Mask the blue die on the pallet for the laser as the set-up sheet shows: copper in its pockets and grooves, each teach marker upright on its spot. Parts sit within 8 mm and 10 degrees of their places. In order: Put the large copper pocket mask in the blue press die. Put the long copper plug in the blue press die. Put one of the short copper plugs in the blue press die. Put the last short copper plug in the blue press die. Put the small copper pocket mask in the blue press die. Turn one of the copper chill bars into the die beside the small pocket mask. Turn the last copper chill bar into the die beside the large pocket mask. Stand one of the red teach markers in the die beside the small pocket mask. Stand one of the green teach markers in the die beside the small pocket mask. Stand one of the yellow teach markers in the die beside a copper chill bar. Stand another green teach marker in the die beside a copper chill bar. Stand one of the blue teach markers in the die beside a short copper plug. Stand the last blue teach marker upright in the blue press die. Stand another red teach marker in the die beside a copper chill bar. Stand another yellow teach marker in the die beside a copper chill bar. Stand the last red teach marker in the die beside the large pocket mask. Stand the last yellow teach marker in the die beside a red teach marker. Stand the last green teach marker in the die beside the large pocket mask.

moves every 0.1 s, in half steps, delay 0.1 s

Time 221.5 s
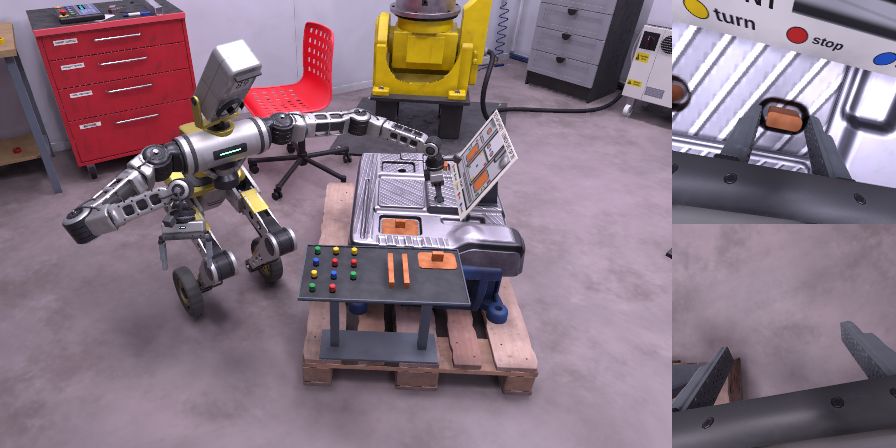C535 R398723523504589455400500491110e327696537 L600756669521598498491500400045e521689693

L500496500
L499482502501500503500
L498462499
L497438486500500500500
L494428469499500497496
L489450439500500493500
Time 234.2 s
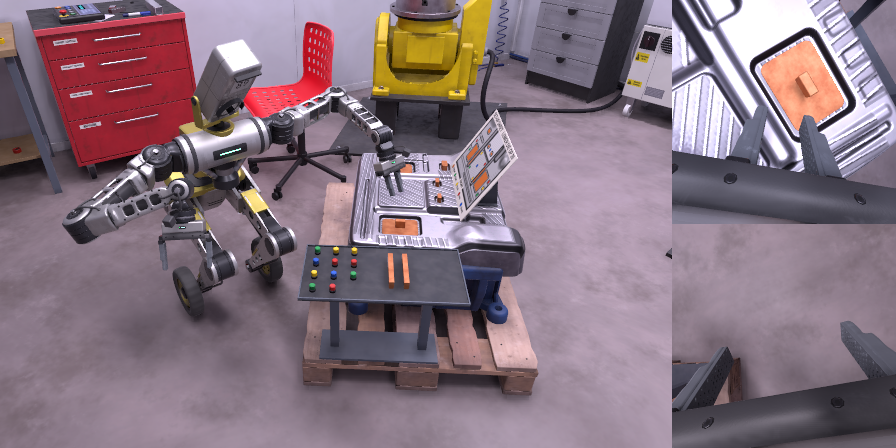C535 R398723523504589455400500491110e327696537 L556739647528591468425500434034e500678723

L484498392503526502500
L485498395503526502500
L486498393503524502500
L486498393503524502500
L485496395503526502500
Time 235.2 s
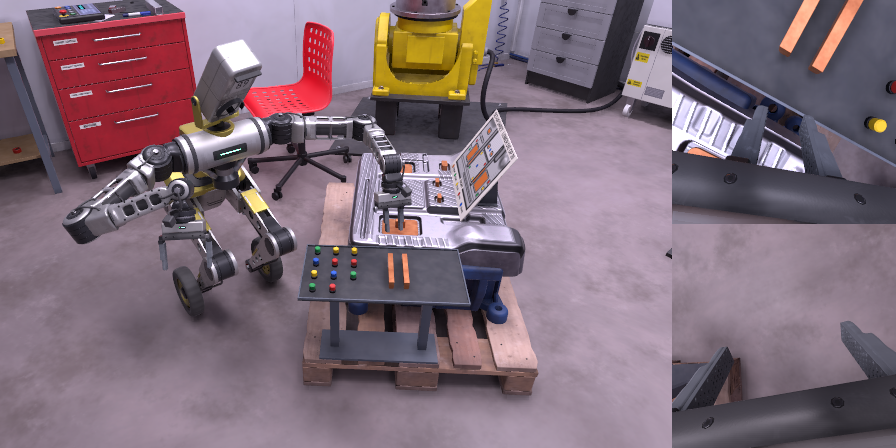C535 R398723523504589455400500491110e327696537 L547738585506595468402500479034e525687675

L485498395504526501500
L485498398503524499500
L486498403503522499500
L490498416503520499500
L495500451501512498500
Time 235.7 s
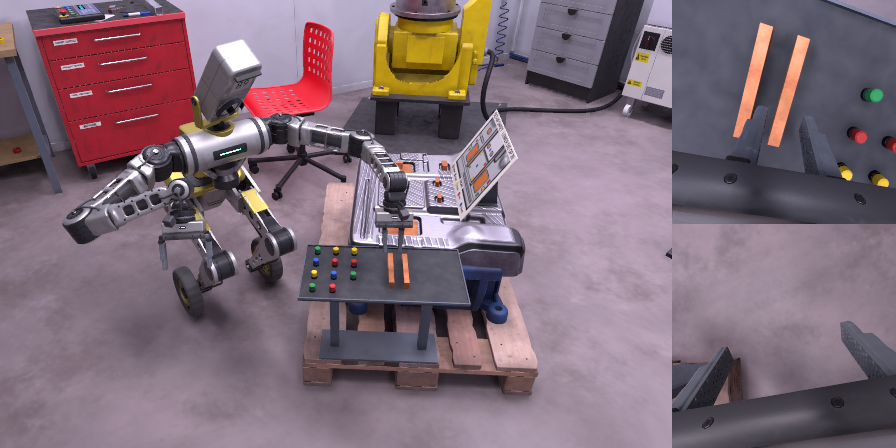C535 R398723523504589455400500491110e327696537 L543737557498596472400499502034e522688644

L499500484
hold
hold
hold
hold
L502502501
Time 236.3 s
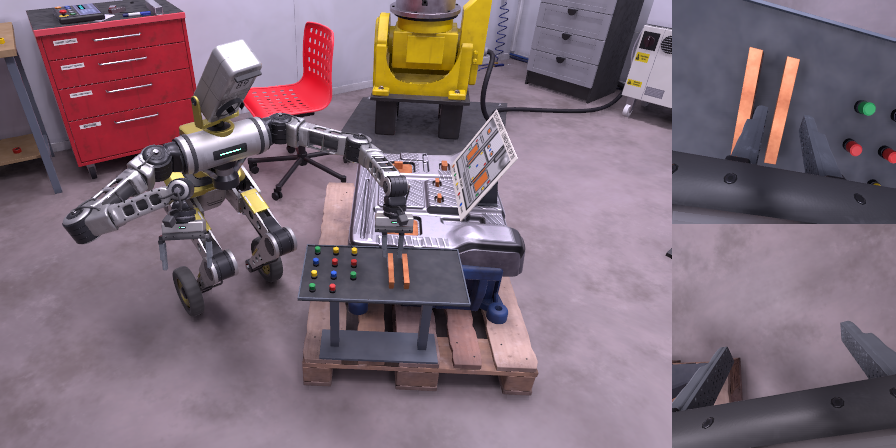C535 R398723523504589455400500491110e327696537 L543737553498596472400500505034e519688636

hold
hold
hold
L500520500e500504500
L500540500e499512497
L500546500e498516499
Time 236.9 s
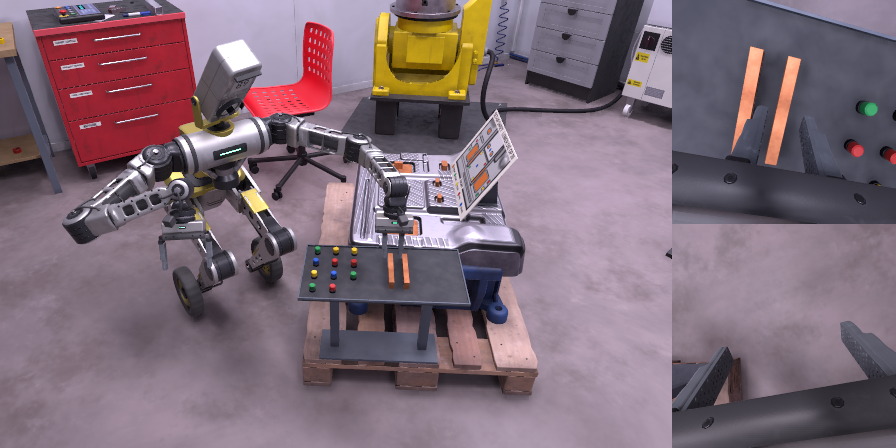C535 R398723523504589455400500491110e327696537 L543739553498596472400500505034e519688636

L500540500
L500534500
L500526500
L500514500
hold
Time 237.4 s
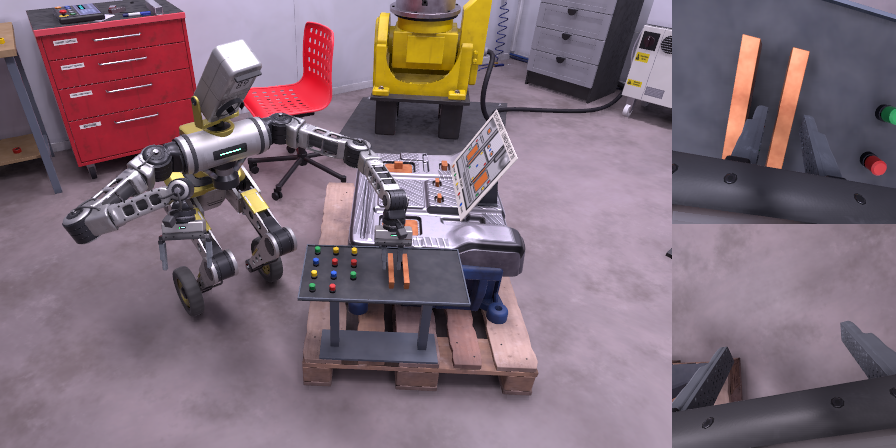C535 R398723523504589455400500491110e327696537 L543749553498596472400500505034e519692636

L500500500
L500500500500500500466
hold
hold
hold
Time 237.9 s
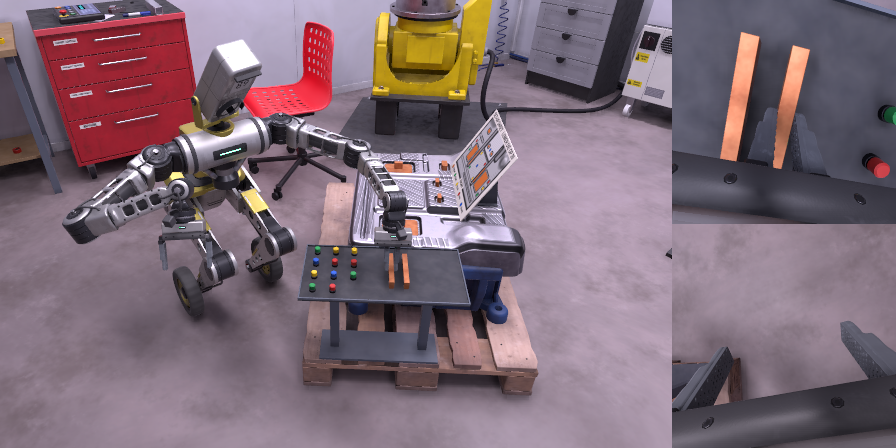C535 R398723523504589455400500491110e327696537 L543750553498596472400500505016e519693636

L502498501
L502484501
L500466500
L499448497
L500446500
L500462500
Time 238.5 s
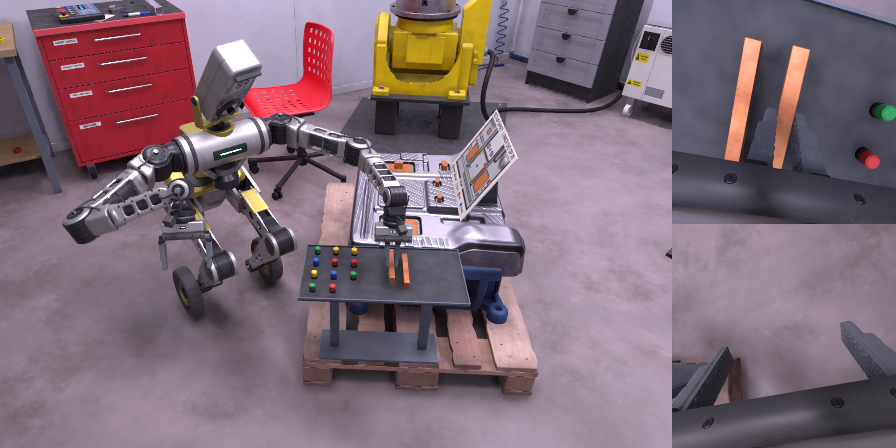C535 R398723523504589455400500491110e327696537 L543744553498596473400500505016e519690636

hold
hold
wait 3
L498496499
hold
hold
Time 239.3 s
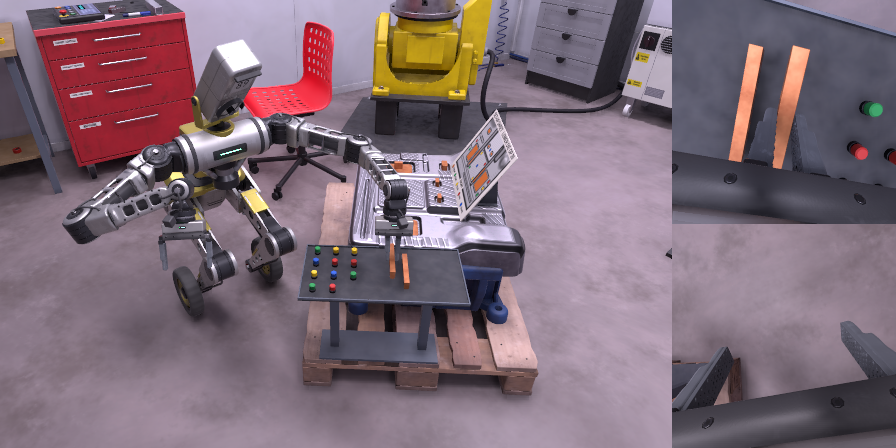C535 R398723523504589455400500491110e327696537 L543740553498596472400499505016e519688636

hold
L505486528500492500500
L509480557500484500500
L513484580500480500500
L514494590500478500500e524494592
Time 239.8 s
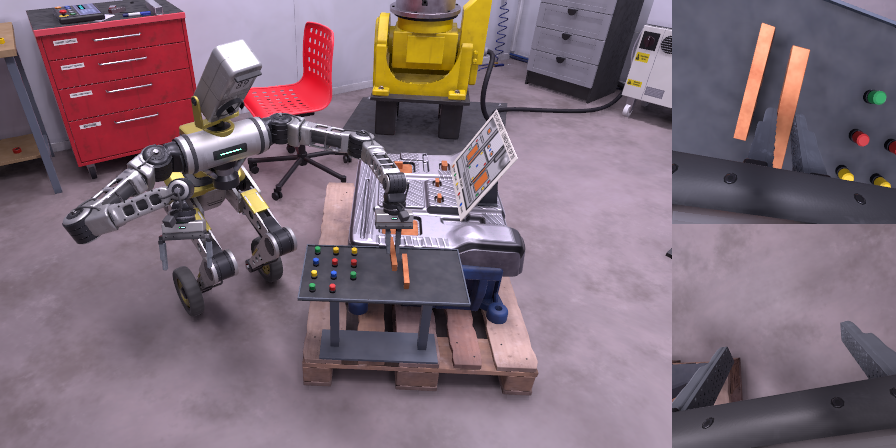C535 R398723523504589455400500491110e327696537 L544738561501596472400500497016e522688643

L517498599500474500500e517494602
L515496605502472501500e510492602
L516498608502472501500e502490603
L516496608500472500500
L516498608499472502500
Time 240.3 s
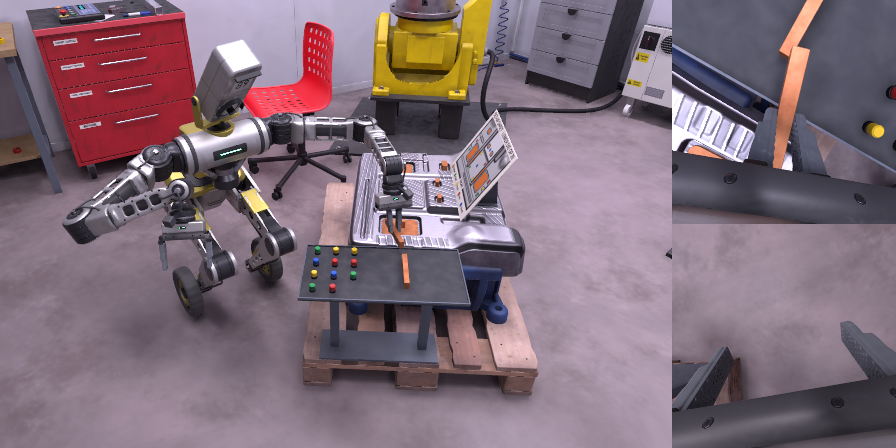C535 R398723523504589455400500491110e327696537 L548738589508596474404500472016e526686671

L517498609499472502500
L517496609500472500500
L516496608502472501500
L517498606502472501500
L517498606500472500500
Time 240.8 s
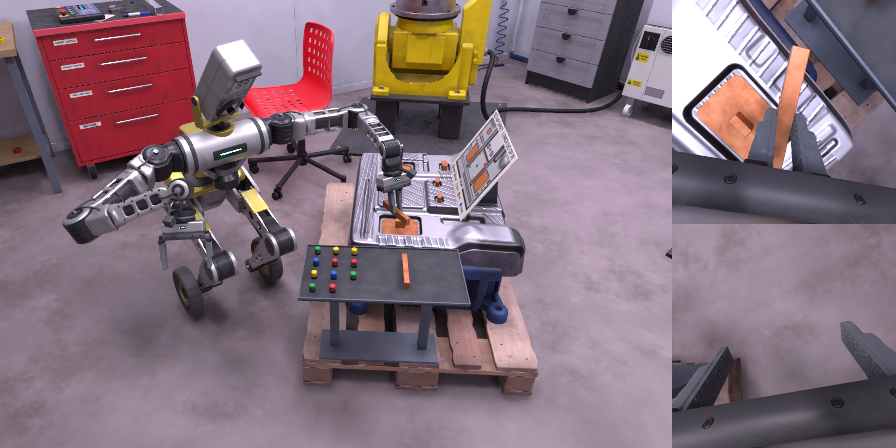C535 R398723523504589455400500491110e327696537 L553738619514596476415499447016e520684697

L516496608500472500500
L516496608500470500500
L516496608500472500500
L516498608502472501500
L514498607502472501500e449494550
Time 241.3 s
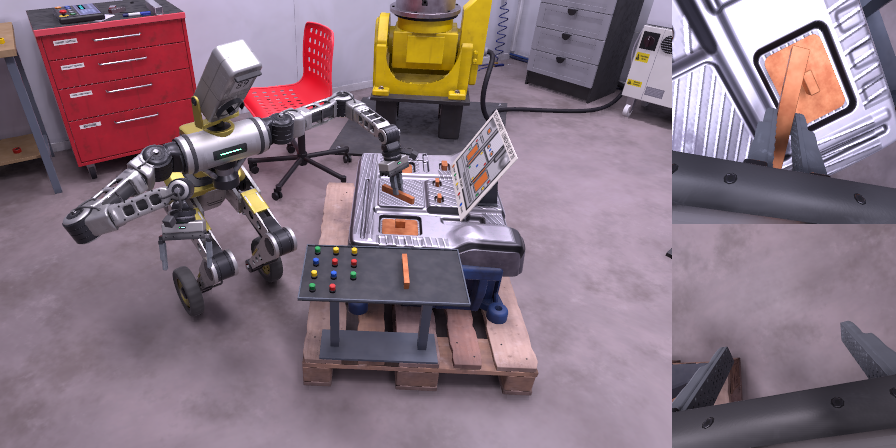C535 R398723523504589455400500491110e327696537 L557737646519596480430499428016e507681717

L516498608501472498500e451500544
L516496608501472498500
L516496608500472500500
L514498607500472500500
L514496607500472500500
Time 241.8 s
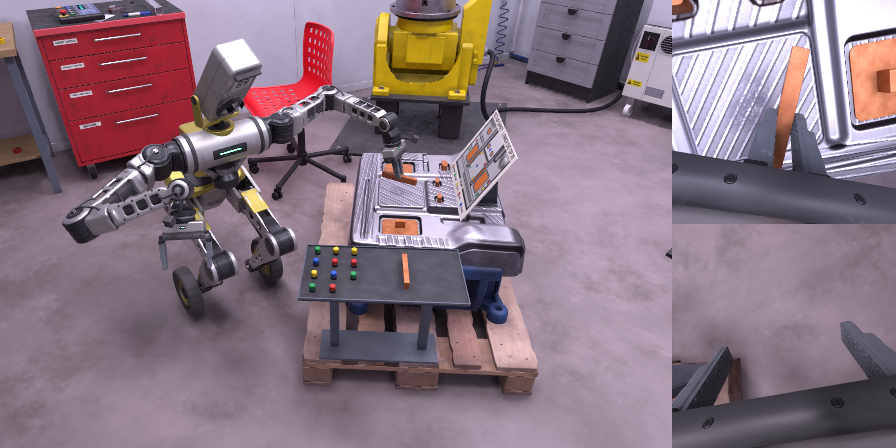C535 R398723523504589455400500491110e327696537 L562738679524596487455499411016e492679729

L514496607500472500500
L516496608500472500500
L516498608503472499500
L514502604503472499500e482508509
L512524586500478500500e492512504
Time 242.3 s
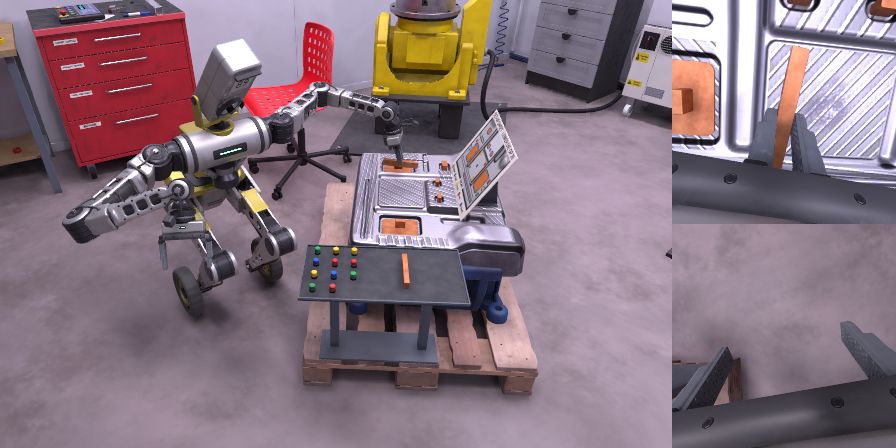C535 R398723523504589455400500491110e327696537 L566738709526596495480500402016e483677734

L509550562500484500500e499514502
L505564532501490498500e506516499
L502568508e509514497
L498562499
L498548499
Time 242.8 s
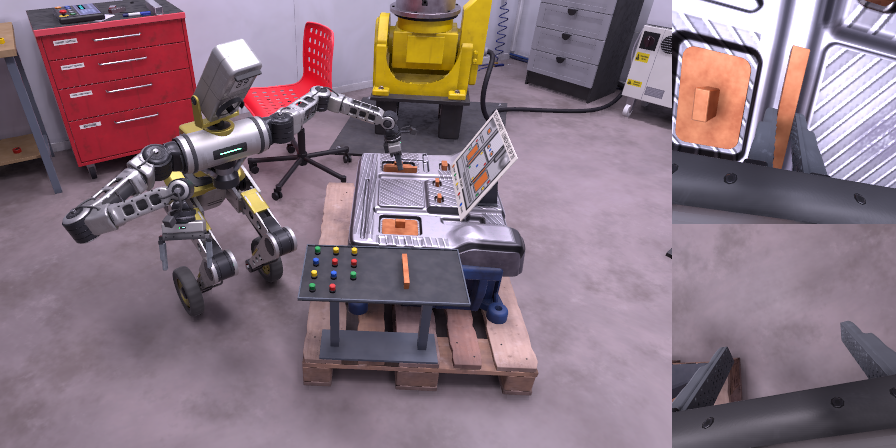C535 R398724523504589455400500491110e327696537 L567754720527596498491500400016e483682734

L498534499
L498524499
hold
L500500500
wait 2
L500500500500500500515
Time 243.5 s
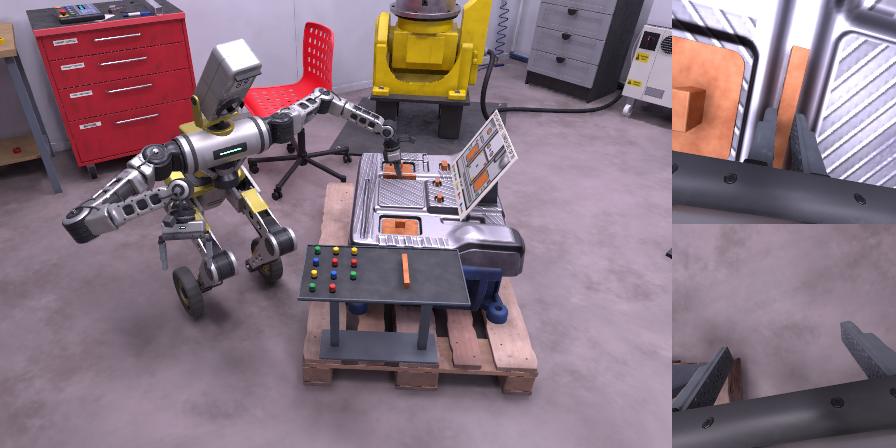C535 R398723523504589455400500491110e327696537 L567762720527596497491500400016e486683733

L500500500500500500511
hold
hold
L500488500
L500464500
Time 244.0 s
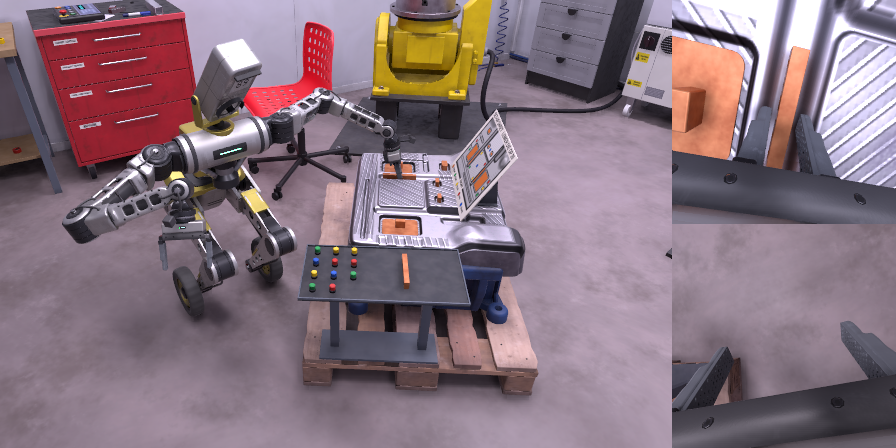C535 R398723523504589455400500491110e327696537 L567761720527596497491500400027e486683733

L498436499500502500514
L499414494
L499420470500508500500
L498448433500518500500
L495474405499524497500
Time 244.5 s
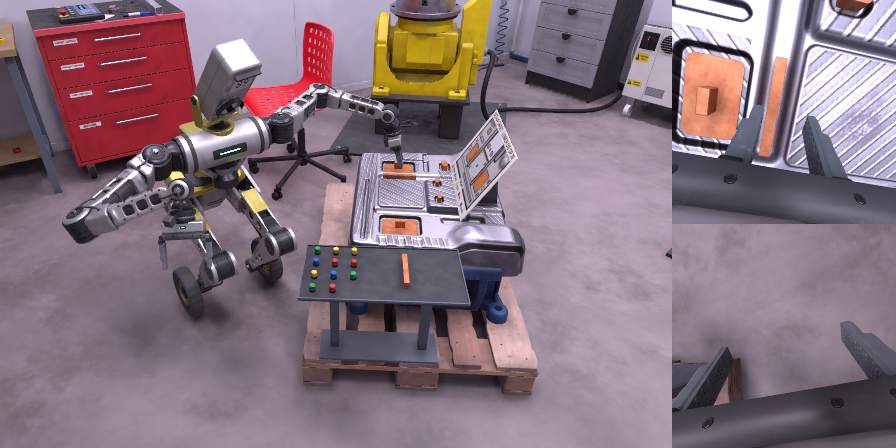C535 R398723523504589455400500491110e327696537 L567743715528596496486500401041e482679734

L493490393499528497500e515506493
L493496391498528496500
L494498389498528496500
L493498391498530499500
L493498391498530499500
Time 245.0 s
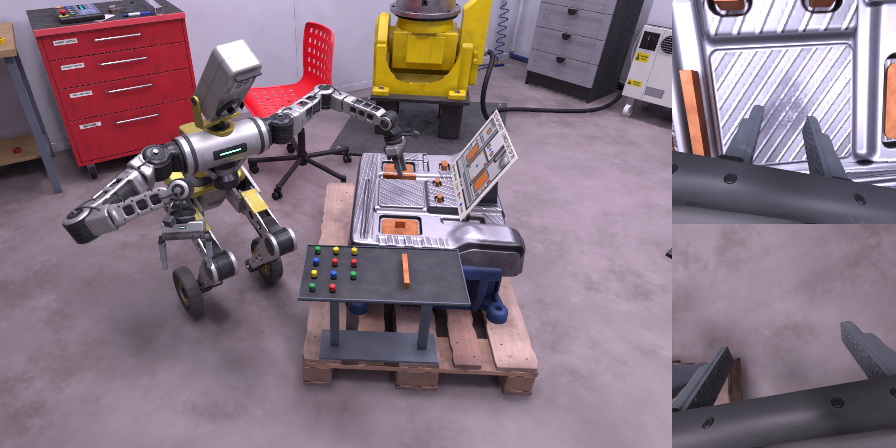C535 R398723523504589455400500491110e327696537 L565740686528595488461500408041e488679732

L493498391498528496500
L493496391498528496500
L491496389497528498500
L490498391497528498500
L493498391497530498500
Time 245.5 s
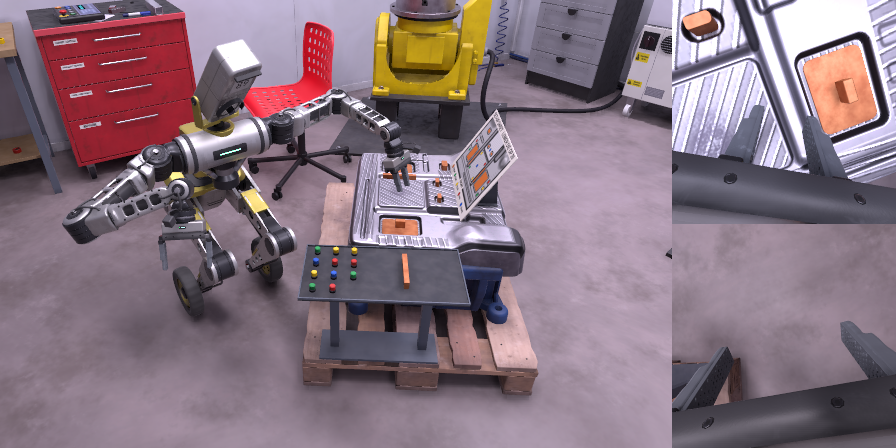C535 R398723523504589455400500491110e327696537 L563740655526594479437500422041e501680723

L493498391497530498500
L490496391497528498500
L491496392497528498500
L491498392497528498500
L490498391497528498500
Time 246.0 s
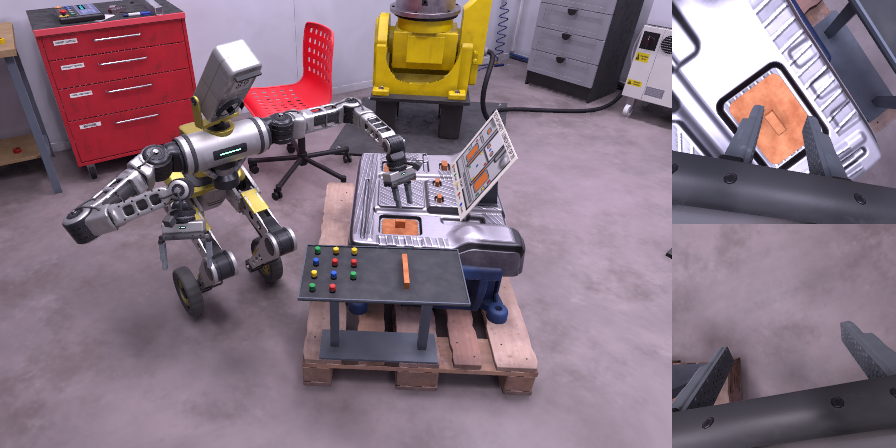C535 R398723523504589455400500491110e327696537 L561739625520593470418500443041e514683707

L490496391497528498500
L491496392497528498500e532504418
L491496392497530498500e527500414
L490496391497530498500e522502408
L490498391496528499500
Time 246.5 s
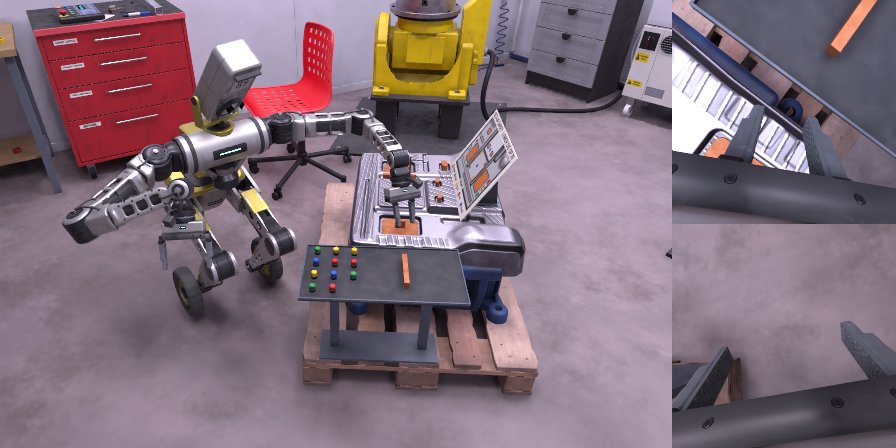C535 R398724523504589455400500491110e327696537 L558738594512592463405500468041e524685684

L490496391496528499500
L490498394496528499500
L490498394496528499500
L491498397496526499500
L491498404497524498500
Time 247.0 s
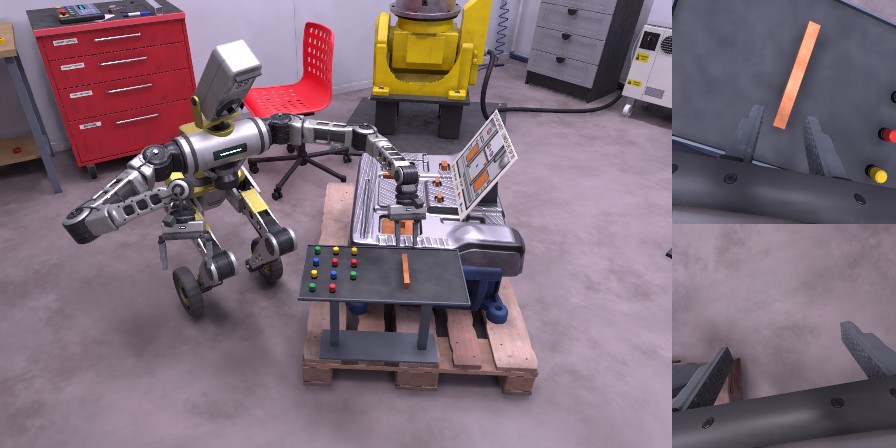C535 R398723523504589455400500491110e327696537 L555737564501591458400499495041e525687656

L494498431497518498500
L497498469498508499500
hold
hold
hold
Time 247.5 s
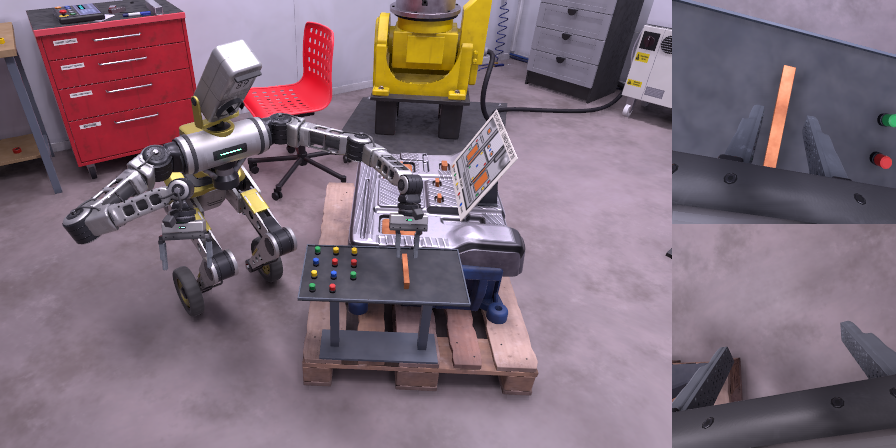C535 R398723523504589455400500491110e327696537 L554737552497590456400500506041e521688639

hold
hold
L502502501
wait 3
L500520500
L500538500
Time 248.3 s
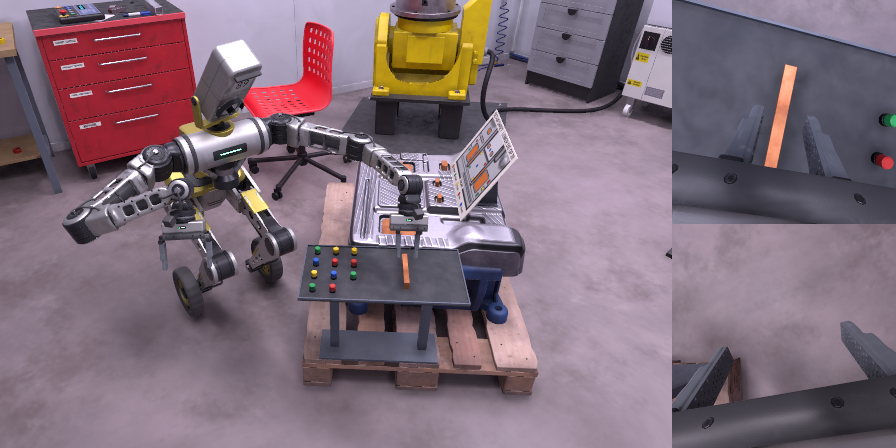C535 R398723523504589455400500491110e327696537 L554737552497590456400500506041e521688639

L500544500
L500540500e498512496
L500534500
L500526500
L498516499
